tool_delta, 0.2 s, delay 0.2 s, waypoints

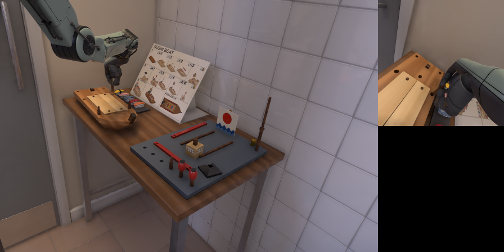R -324 434 1188, 0 100 -1, -61 1 79, 0, tips 22 41 129, 25 67 131, 8 54 76, -13 52 68. Base. Camera 1372, 5 46 89, 100 -10 0

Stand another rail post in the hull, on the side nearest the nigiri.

R501499511499500500501t501504498i501496498m500500501r500499500 B500500500
